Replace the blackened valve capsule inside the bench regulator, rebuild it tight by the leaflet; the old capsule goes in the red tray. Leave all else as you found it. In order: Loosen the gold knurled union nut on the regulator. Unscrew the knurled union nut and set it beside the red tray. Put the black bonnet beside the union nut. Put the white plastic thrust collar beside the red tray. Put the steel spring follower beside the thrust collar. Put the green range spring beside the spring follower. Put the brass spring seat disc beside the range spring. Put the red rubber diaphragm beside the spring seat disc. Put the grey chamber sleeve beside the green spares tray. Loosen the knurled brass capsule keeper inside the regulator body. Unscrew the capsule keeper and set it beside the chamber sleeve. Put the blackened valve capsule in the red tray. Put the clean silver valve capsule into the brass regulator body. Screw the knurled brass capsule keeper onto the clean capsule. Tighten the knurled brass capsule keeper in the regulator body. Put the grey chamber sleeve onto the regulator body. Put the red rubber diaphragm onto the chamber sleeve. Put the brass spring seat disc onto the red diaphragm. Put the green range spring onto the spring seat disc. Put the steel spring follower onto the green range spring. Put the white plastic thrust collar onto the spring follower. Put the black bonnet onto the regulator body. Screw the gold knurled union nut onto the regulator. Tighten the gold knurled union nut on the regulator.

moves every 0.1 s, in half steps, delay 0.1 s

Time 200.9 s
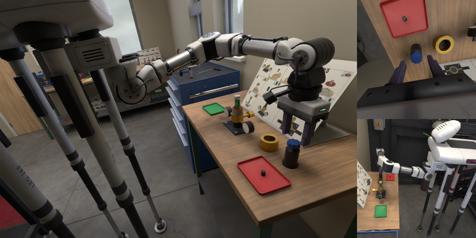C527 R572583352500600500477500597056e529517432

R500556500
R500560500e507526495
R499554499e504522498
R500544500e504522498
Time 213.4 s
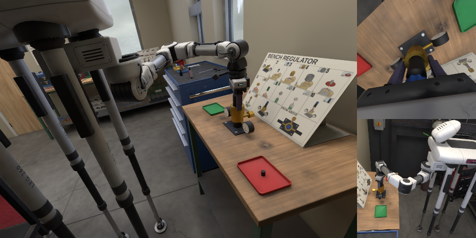C527 R551582418501600500519500598058e485521481

R500502500499606501500e500516503
R500502500499606501500
R499502501499606501500e501518501
R500502503499606501500
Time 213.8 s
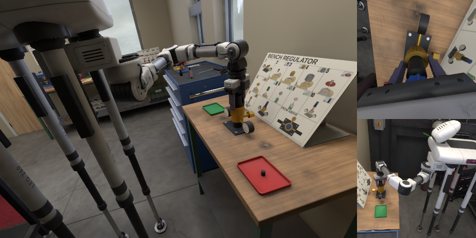C527 R551582417501600500584499554058e486524481

R500502503499604501500e501518501
R501502501499604501500
R501502501500606503500e506514500
R501502501501606501500
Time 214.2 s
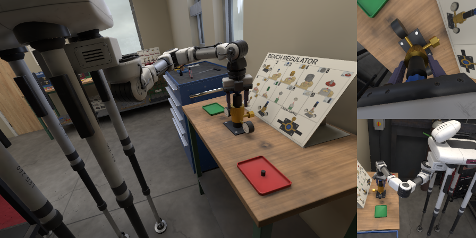C527 R551582417501600499598499478058e486528482

R503502503501606501500e501510501
R503502503500606500500
R503502503500604500500e505512497
R504502501500604500500
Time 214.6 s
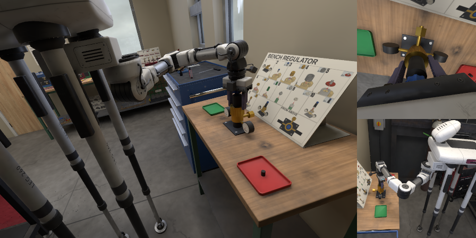C527 R550582417500600500552500415058e486531482

R504502501500606500500e505506497
R504502501500606500500
R503502500500606500500e504508498
R503502500499598499500
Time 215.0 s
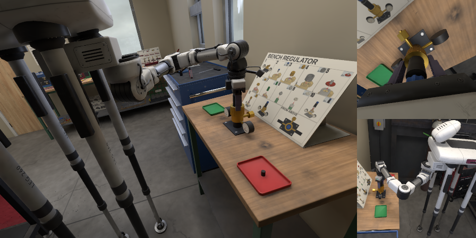C527 R550582418499600500475500403058e487533482

R503502500499560499500
R503502500499522499500
hold
hold
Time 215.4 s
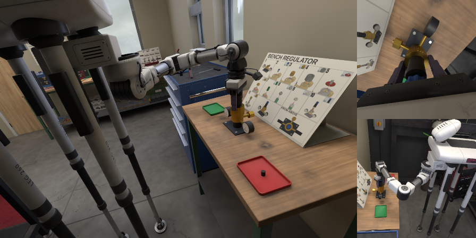C527 R550582418500600500441500419058e487535482

R504502498500498500510
hold
hold
hold
R500500500499492499500
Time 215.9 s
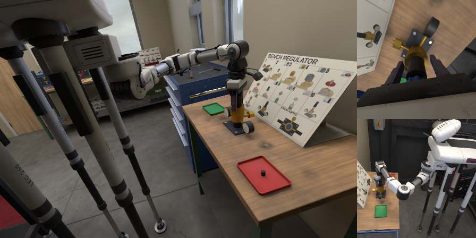C527 R551582418500600501442500419068e487535481

R500500500500454500500
R500500500500412500500e500496500
R500500500500394500500
R499500501500390500500e496490502
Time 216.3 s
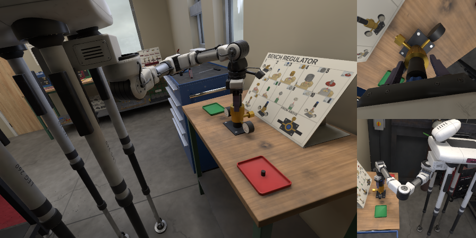C527 R551582417500600500472500404068e487535482

R499500501500390500500
R500500500503390500500e500488500
R500500500500390500500
R500498500500390500500e496484502
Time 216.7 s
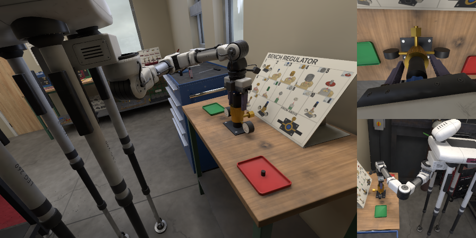C527 R551582418500600500552500414068e487533482

R500500500500392500500
R500500500501392501500
R500500500500390500500e497488500
R500498500501390499500
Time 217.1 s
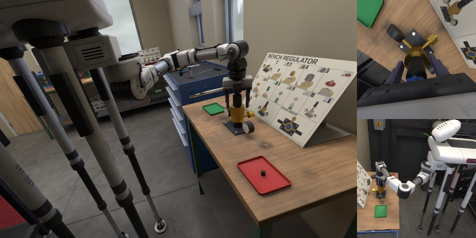C527 R551582418500600500598500480068e486531482

R500498500500390500500
R501500499500390500500e501486499
R500500500500390500500
R500500500500392500500e499482499
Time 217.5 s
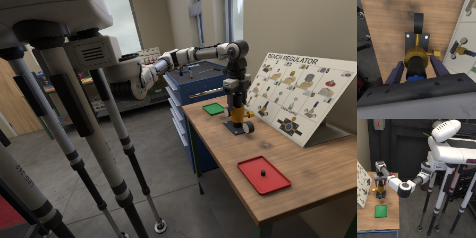C527 R551582418500600499586500550068e486528482

R500500500500392500500
R500498500501390501500e499480499
R500498500500390500500
R500500500500390500500
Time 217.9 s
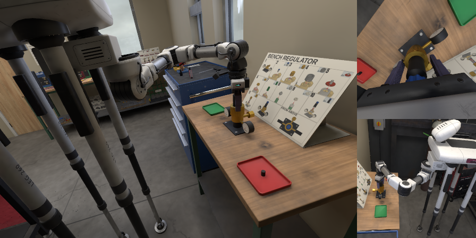C527 R551582418500600500512500599068e486524481

R500500500500390500500e499482499
R500500500500392500500
R500500500500392500500e497476497
R500500500500390500500
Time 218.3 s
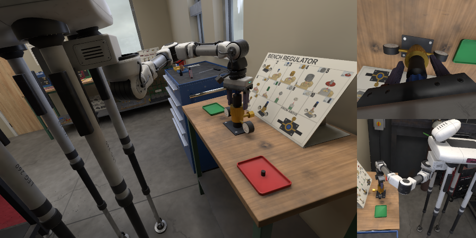C527 R551582418500600500435500576068e486521481

R500498500500390500500
R500500500500390500500e498478496
R500500500500390500500
R500498500500398500500
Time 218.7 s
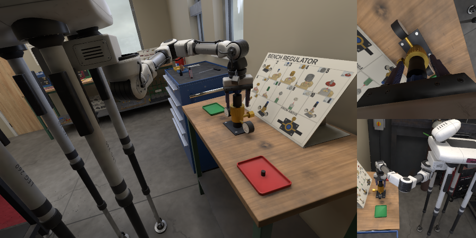C527 R551582418500600500400500503068e485516480

R499500501500436500500e498484496
hold
hold
R500500500500500500460
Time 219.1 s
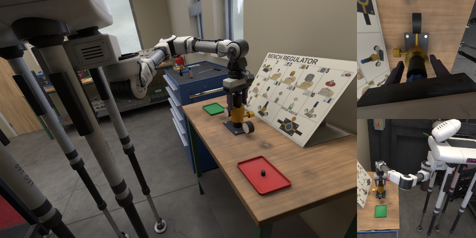C527 R551582418500600500411500455068e485513480

R500500500500500500460
R500500500500500500460
hold
R503500500500500500460
R503500500500500500490
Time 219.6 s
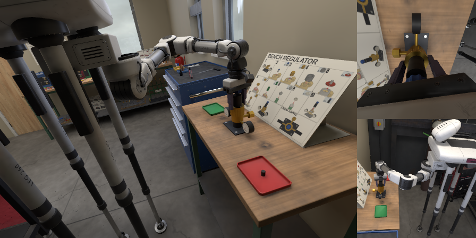C527 R551582418500600500411500455058e485513480

R503500500500508500490
R503500500500546500490
R503500500500586500500
R503500500500604500500e502518504
